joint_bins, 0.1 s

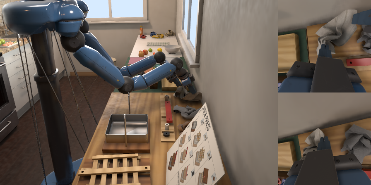R joints -12 37 74 -1 -79 28, 744 -81 104, 53 9 -84, -21 -95 -23, 3. L joints -17 28 89 -5 -83 -15, 687 48 106, 56 -9 -82, -45 -86 -21, 2. Torso joints 635. Base. Camera 232 -1426 709, 12 91 -40, 99 -14 -3

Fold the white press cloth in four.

129 125 136 129 126 140 14 129 130 127 128 128 117 15 128 128 128 128
